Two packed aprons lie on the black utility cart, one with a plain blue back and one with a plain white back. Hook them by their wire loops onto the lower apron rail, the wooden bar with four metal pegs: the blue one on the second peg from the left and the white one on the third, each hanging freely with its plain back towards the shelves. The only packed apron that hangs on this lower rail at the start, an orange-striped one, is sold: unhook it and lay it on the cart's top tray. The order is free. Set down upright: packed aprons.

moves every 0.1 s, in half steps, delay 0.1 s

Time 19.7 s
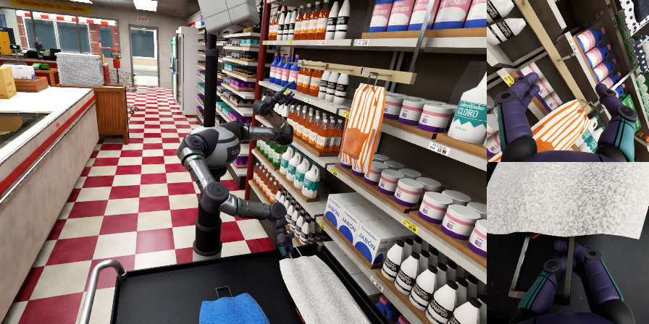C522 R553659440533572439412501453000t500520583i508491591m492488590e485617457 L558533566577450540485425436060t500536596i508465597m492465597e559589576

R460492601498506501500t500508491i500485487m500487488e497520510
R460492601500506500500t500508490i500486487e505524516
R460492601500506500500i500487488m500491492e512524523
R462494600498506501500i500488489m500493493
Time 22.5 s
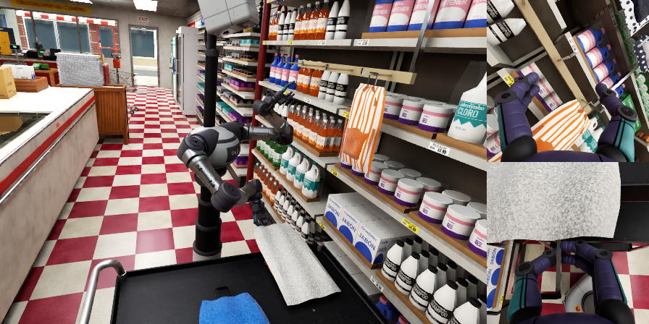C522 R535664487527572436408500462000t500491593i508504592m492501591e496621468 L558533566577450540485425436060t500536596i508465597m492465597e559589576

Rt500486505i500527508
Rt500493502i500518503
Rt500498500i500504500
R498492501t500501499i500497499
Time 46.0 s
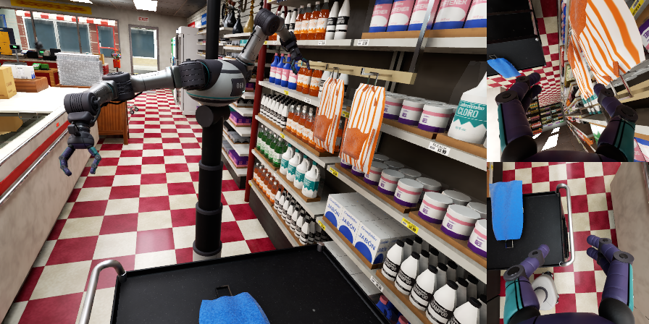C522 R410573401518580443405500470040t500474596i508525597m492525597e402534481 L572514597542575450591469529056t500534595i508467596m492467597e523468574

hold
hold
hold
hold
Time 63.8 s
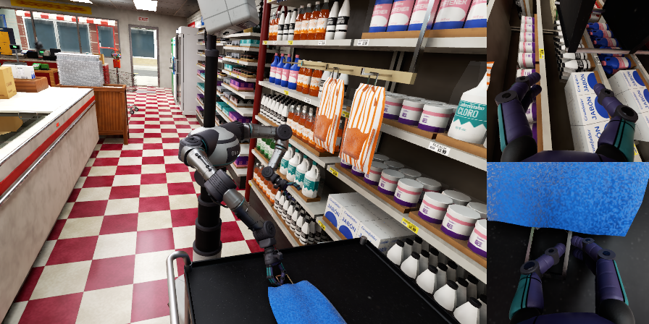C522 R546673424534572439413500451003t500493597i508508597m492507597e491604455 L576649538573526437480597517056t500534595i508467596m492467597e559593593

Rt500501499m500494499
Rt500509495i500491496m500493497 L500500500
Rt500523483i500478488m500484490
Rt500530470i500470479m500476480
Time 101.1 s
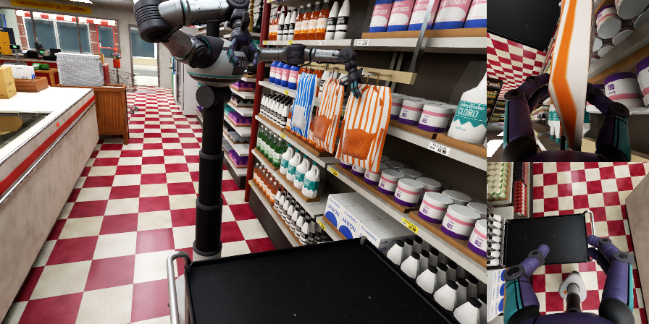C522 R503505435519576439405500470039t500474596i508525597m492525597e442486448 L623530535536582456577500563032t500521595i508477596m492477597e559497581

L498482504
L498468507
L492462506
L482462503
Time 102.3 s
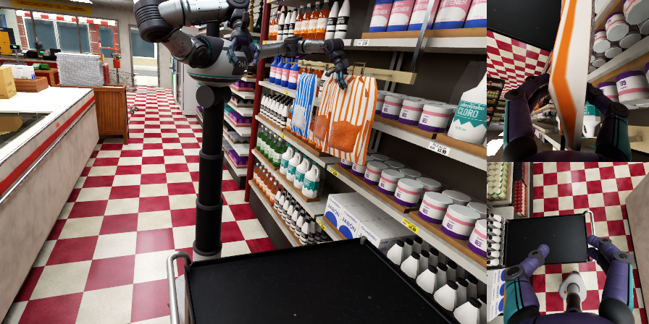C522 R503505435519576439405500470039t500474596i508525597m492525597e442486448 L602522529537582456577500563032t500521595i508477596m492477597e557488596

L451496467499508491500
L453496453500514483500e502498489
L456496443499518476500
L460496438500520473500
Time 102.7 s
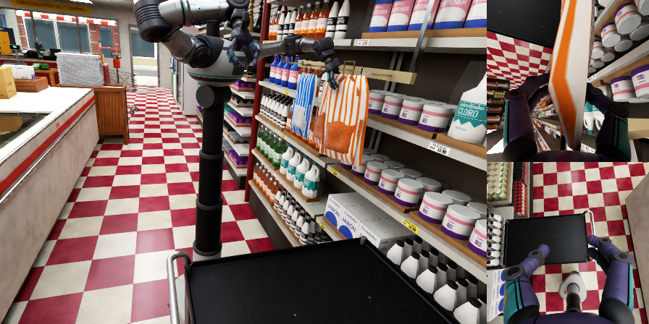C522 R503505435519576439405500470039t500474596i508525597m492525597e442486448 L592522519542577452583488555032t500521595i508477596m492477597e557487593

L461494437500522470500
L461496437500524470500
L462496438500522470500
L465496442500522470500
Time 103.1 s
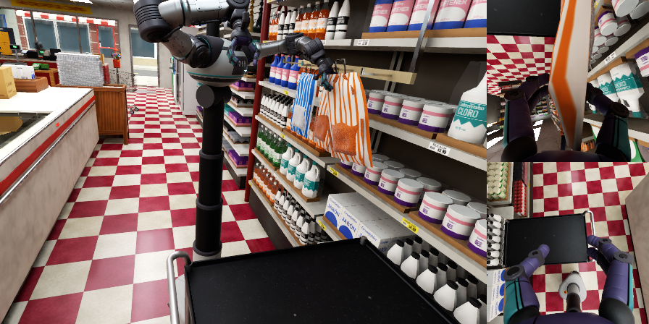C522 R503505435519576439405500470039t500474596i508525597m492525597e442486448 L584521505550567445586469540032t500521595i508477596m492477597e557486585

L466496443499522471500
L469496444499522471500
L471496447500522470500
L472496448500522470500
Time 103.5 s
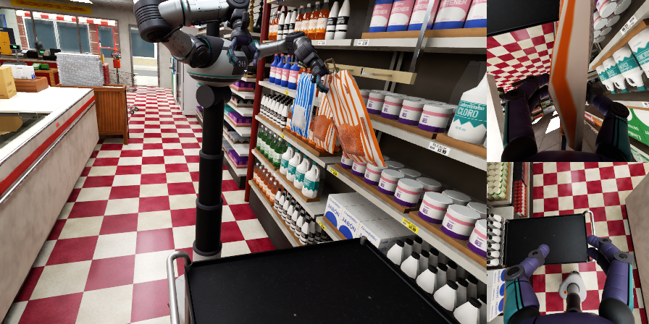C522 R503505435519576439405500470039t500474596i508525597m492525597e442486448 L578521492552556436583451525032t500520595i508477596m492477597e556486575

L475496449500522470500
L476496451500522470500
L477496452500522470500
L477496452500522470500
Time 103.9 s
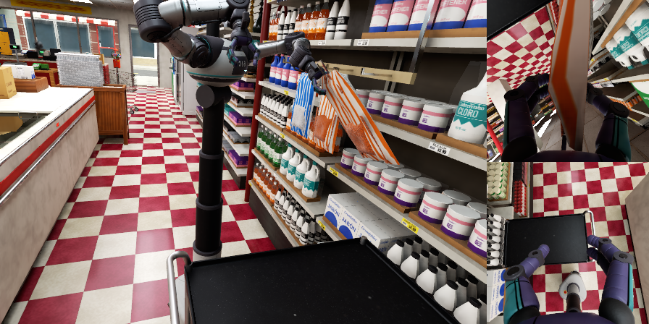C522 R503505434519576439405500470039t500474596i508525597m492525597e442486448 L573520482552547429576436513032t500520595i508477596m492477597e555487567

L479496454500522470500
L480496455499522468500
L481496457498522470500
L481496457499522471500
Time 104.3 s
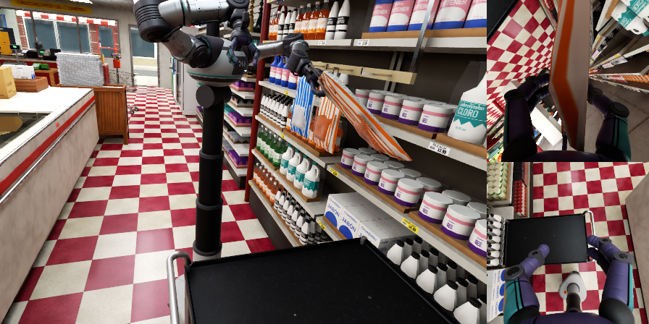C522 R503505434519576439405500470039t500474596i508525597m492525597e442486448 L569520472549537421561421501032t500520595i508477596m492477597e552489560

L480496455500522470500t500464474i500535482m500535482
L481496454499522468500
L483496456498522470500
L481496457499522471500
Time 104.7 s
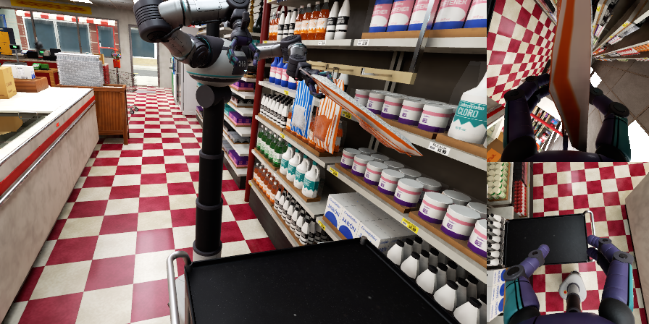C522 R503505434519576439405500470039t500474596i508525597m492525597e442486448 L564519460540527412540409491032t500521595i508477596m492477596e549492552

L481496457500522470500
L483496456499522468500
L481496454498522470500
L483496456499522471500
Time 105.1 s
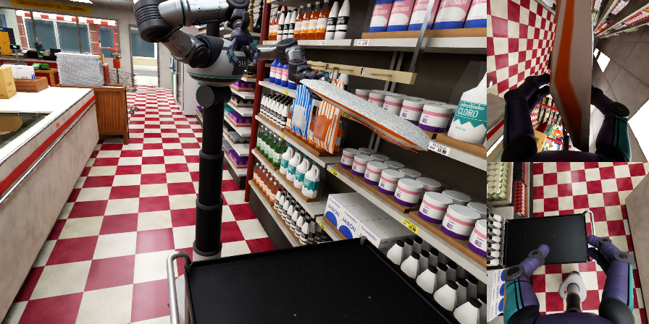C522 R503505434519576439405500470039t500474596i508525597m492525597e442486448 L561519451531520407520403485032t500521595i508477596m492478596e544496545

L486496463499518476500
L488496474499512481500
L493496488497506490500
L499498498496502495500
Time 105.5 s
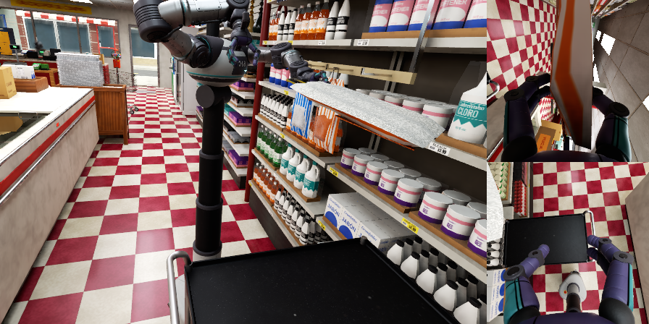C522 R503505434519576439405500470039t500474596i508525597m492525597e442486448 L558519445524518405505402483032t500521595i508477596m492478596e539500540

hold
L498496501496500498500
hold
hold
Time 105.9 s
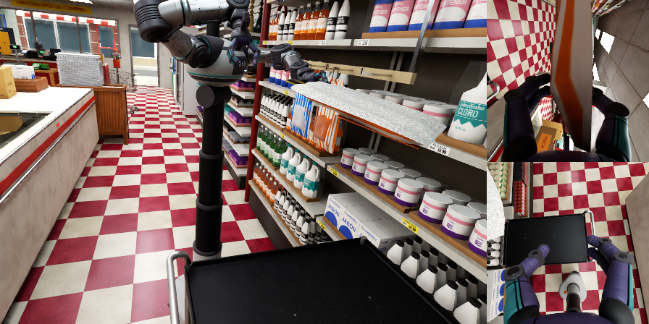C522 R503505434519576439405500470039t500474596i508525597m492525597e442486448 L558519445524517404505401484032t500521595i508477596m492478596e539501540

hold
hold
Lm500534484
L500496503
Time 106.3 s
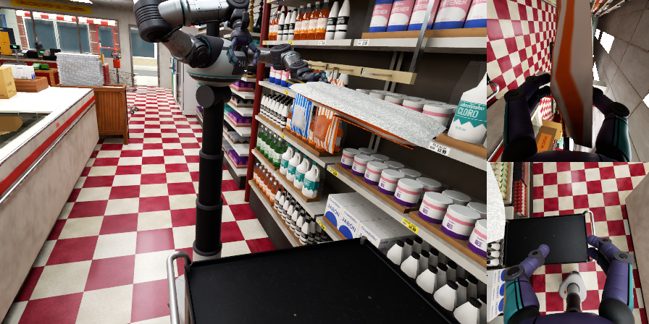C522 R503505434519576439405500470039t500474596i508525597m492525597e442486448 L558519445524517404505401484032t500521595i508477596m492478596e539501540

hold
L498496501
hold
hold
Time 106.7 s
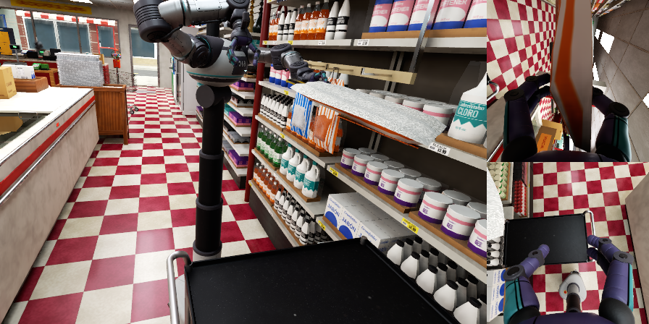C522 R503505434519576439405500470039t500474596i508525597m492525597e442486448 L558519445524517404505401484032t500521595i508477596m492478596e539501540

R498500501 L498498501
R498504501e500508500 L498502501e500504500
R498512501e500514500 L498510501e500510500
R498518501e500520500 L498516501e500520500
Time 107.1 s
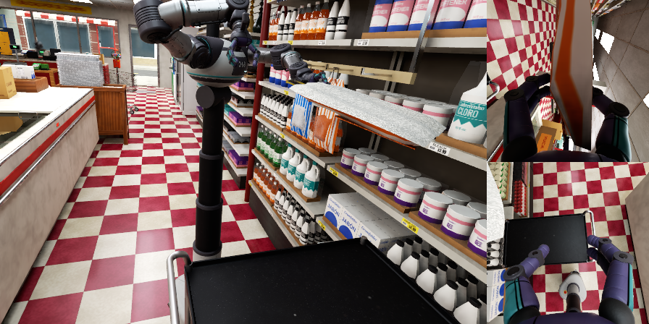C522 R503507434519576439405500470039t500474596i508525597m492525597e442487448 L558521445524517404505401484032t500521595i508477596m492478596e539501540

R500524503e500524500 L498522501e501530502
R500530503e501532502 L498528501e501536502
R498536501e500538500 L498534501e501542502
R498542501e500542500 L498540501e501546502
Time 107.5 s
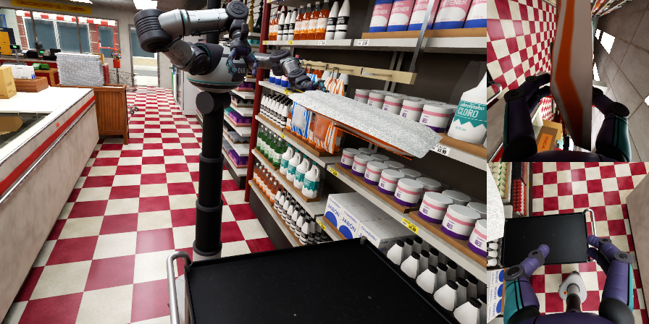C522 R503514434519576439405500470039t500474596i508525597m492525597e442494448 L558528445524517404505401484032t500521595i508477596m492478596e539508540

R500548500e500544500 L498544501e501552502
R501552502e500548500 L498550501e501558502
R500548503e500546500 L500546500e501554502
R498544501e500546500 L500542500e500550500
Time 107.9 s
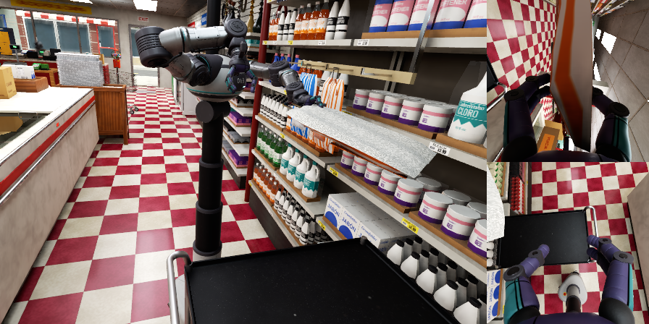C522 R503524434519576438405500470039t500474596i508525597m492525597e442504448 L558538445524517404505401484032t500521595i508477596m492478596e539519540

R498544501e500546500 L498542501e501548502
R498542501e500544500 L498542501e501548502
R500540503e500542500 L498540501e501546502
R500542503e500542500 L498538501e501546502
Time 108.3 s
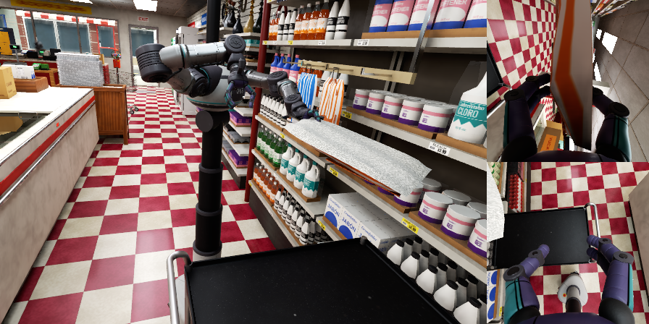C522 R503535435519576439405500470039t500474596i508525597m492525597e442514448 L558549445524517404505401484032t500521595i508477596m492478596e539529540

R498544501e500544500 L498540501e501548502
R498544501e500544500 L498542501e501548502
R498540501e500542500 L498538501e501546502
R500540500e500542500 L498538501e501546502
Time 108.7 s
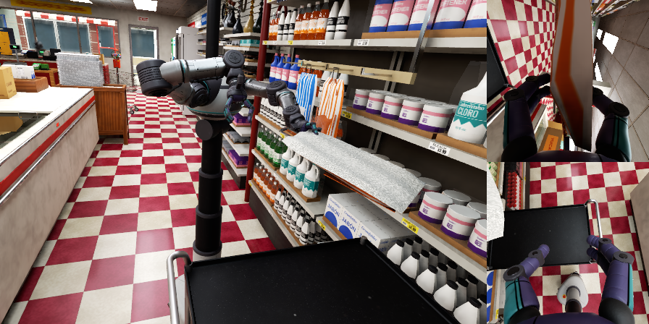C522 R503545434519576439405500470039t500474596i508525597m492525597e442524448 L558558445524517404505401484032t500521595i508477596m492478596e539538540

R501540502e502542499 L498538501e501546502
R500540503e500540500 L498538501e501544502
R498538501e500540500 L498536501e501544502
R498538501e500540500 L498536501e501544502
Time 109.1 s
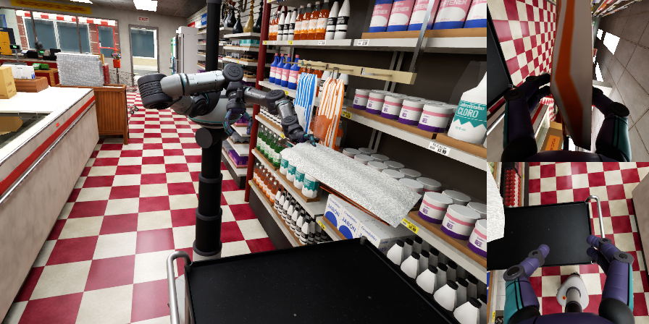C522 R503552434519576439405500470039t500474596i508525597m492525597e442533448 L558566445524517404505401484032t500521595i508477596m492478596e539547540

R498538501e500538500 L500536500e501544502
R498538501e500538500 L500536500e501544502
R498538501e500538500 L498536501e501542502
R500536503e500536500 L498532501e501538502
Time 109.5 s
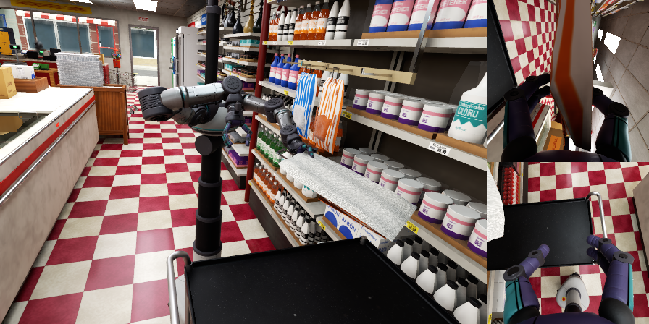C522 R503561434519576439405500470039t500474596i508525597m492525597e442541448 L558575445524517404505401484032t500521595i508477596m492478596e539556540

R500534503e500536500 L498532501e501540502
R500536500e500538500 L498534501e501542502
R500538500e500538500 L498536501e501542502
R498536501e500538500 L498534501e501542502
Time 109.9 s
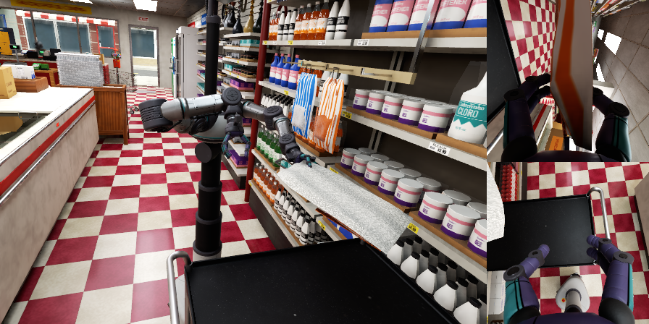C522 R503570434519576439405500470039t500474596i508525597m492525597e442549448 L558584445524517404505401484032t500521595i508477596m492478596e539564540

R500536503e500538500 L498534501e501542502
R500540503e500540500 L500536500e501544502
R498540501e500540500 L500538500e501546502
R500538500e500538500 L498536501e501542502
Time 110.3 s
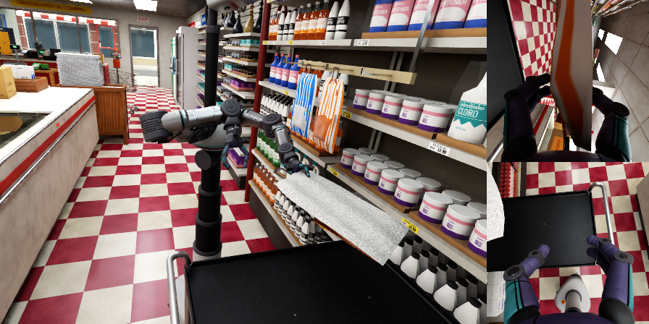C522 R503578435519576439405500470039t500474596i508525597m492525597e442558448 L558591445524517404505401484032t500521595i508477596m492478596e539573540

R500538500e500538500 L498536501e501542502
R498538501e500540500 L498536501e501542502
R498536501e500540500 L498536501e501542502
R498538501e500540500 L498536501e501544502
